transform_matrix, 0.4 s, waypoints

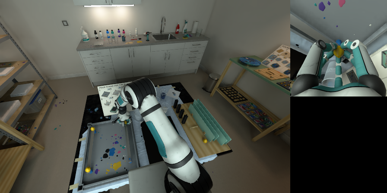R 589 217 72, 0 0 -100, 96 -27 0, 28, tips 0 -21 146, 21 -7 146, 13 18 146, -14 18 146, -21 -6 146. Base. Camera 23 170 914, 70 -16 -70, -23 -97 0
matrix: 0.272 0.962 0.000 0.589 0.962 -0.272 -0.002 0.217 -0.002 0.001 -1.000 0.072; gripper: 0.028; thumb: 0.000 -0.021 0.146; index: 0.021 -0.007 0.146; middle: 0.013 0.018 0.146; ring: -0.014 0.018 0.146; little: -0.021 -0.006 0.146
base: 0.000 0.000 0.000

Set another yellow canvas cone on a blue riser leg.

matrix: 0.271 0.963 0.002 0.589 0.963 -0.271 -0.003 0.217 -0.003 0.003 -1.000 0.079; gripper: 0.037; thumb: 0.000 -0.028 0.147; index: 0.026 -0.009 0.147; middle: 0.017 0.023 0.147; ring: -0.016 0.022 0.147; little: -0.026 -0.008 0.147
